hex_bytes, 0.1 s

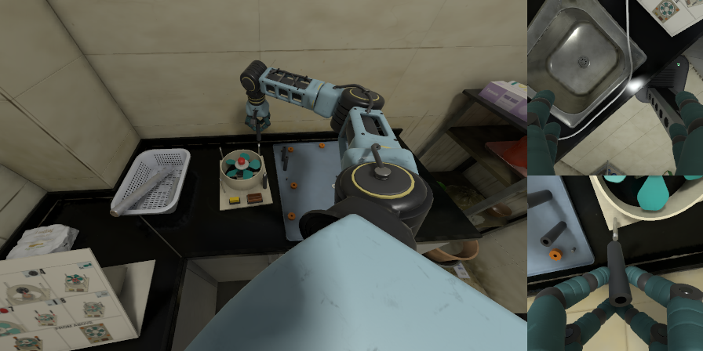R -17 445 622, 4 96 27, -99 0 15, 10, tips 19 -10 129, 19 16 130, -19 5 131, -19 -5 131. L -395 269 -247, 0 100 0, 67 0 74, 112, tips 19 66 131, 19 -66 131, -19 -66 131, -19 66 131. Base. Head -48 51. Camera 637, 0 78 62, 100 0 0

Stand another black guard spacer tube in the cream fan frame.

80280480C800800800FEF800800800800800800800800800800800800800800800800800800000800800800800800800800800800800800800800800800800800
